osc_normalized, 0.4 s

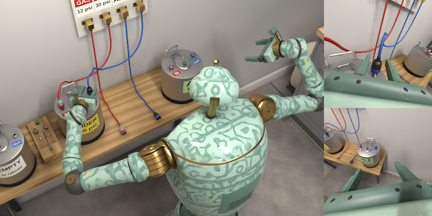R 344 -397 425, 77 27 -58, 44 -88 17, 92. L 638 283 262, 77 -59 -23, -61 -79 -2, 44. Base. Camera -499 566 1591, 52 -31 -79, -50 -87 1

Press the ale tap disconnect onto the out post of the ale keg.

[0.120, 0.026, -0.551, 0.230, 0.194, 0.057, -0.48, -0.052, 0.044, 0.034, 0.000, 0.000, 0.000, 0.20, 0.000, 0.000, 0.000]
